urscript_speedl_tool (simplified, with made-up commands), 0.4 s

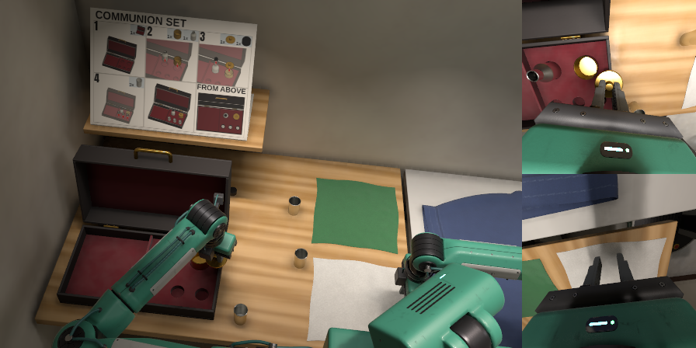R 446 1297 741, -1 100 0, -9 0 -100, 30. L -45 1242 814, 9 98 18, 93 -2 -36, 15. Base. Camera 1355, 4 75 66, 100 -6 0

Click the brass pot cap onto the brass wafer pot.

right: speedl(in_tool([0.000, 0.000, 0.000, 0.00, 0.00, 0.00]), a=5)
right: rq_move(186)
left: speedl(in_tool([0.033, -0.117, 0.027, 0.01, 0.00, -0.03]), a=5)
left: rq_move(238)
set_base([0.000, 0.000, 0.000])
